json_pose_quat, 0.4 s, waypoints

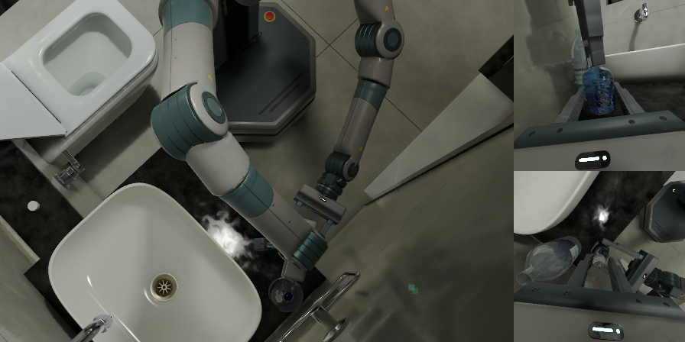R 634 -466 993, 0 0 -100, -52 86 0, 42. L 633 -463 921, 24 -97 0, -97 -24 0, 69. Camera 589 -563 2257, -12 13 -98, 70 71 1
{"right": {"position": [0.634, -0.466, 0.993], "rotation": [0.001, 0.269, -0.963, 0.001], "gripper": 0.042}, "left": {"position": [0.633, -0.463, 0.921], "rotation": [0.437, 0.556, -0.434, 0.558], "gripper": 0.069}}

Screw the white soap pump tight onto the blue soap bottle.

{"right": {"position": [0.635, -0.466, 1.009], "rotation": [0.002, 0.269, -0.963, 0.001]}, "left": {"rotation": [0.436, 0.557, -0.435, 0.558], "gripper": 0.060}}
